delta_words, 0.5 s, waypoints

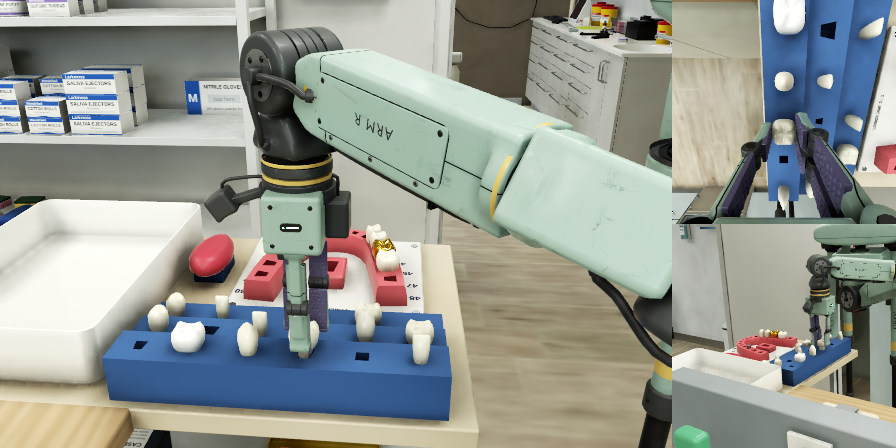R -37 322 523, 0 100 0, 11 0 99, 27. Base. Camera 402, -1 38 92, 100 1 0

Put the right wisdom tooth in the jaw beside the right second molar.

R right 10 up 50 away 20 cw 15 close 7 B500500500
